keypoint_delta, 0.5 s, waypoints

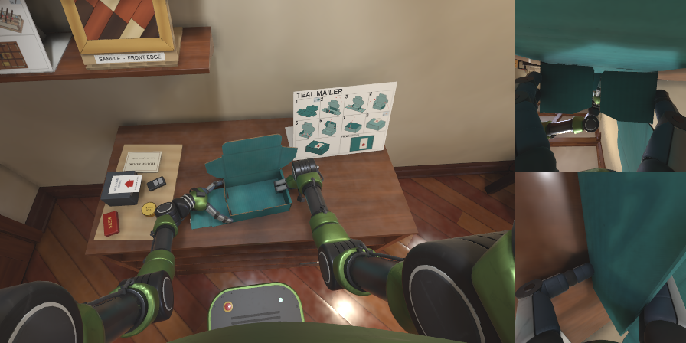R 95 955 458, -54 84 8, -82 -51 -26, 6, tips 0 -16 123, 12 7 127, -12 7 128. L -113 919 396, 90 41 14, -15 0 99, 126, tips 0 86 139, 12 -85 140, -12 -89 137. Base. Camera 960, 0 87 50, 100 0 0

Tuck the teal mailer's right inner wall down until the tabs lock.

R467490488555516518560531522t500511495i500492496m500491495 L501501502501499499501499499t500497502i500504502m500507504 B500500500
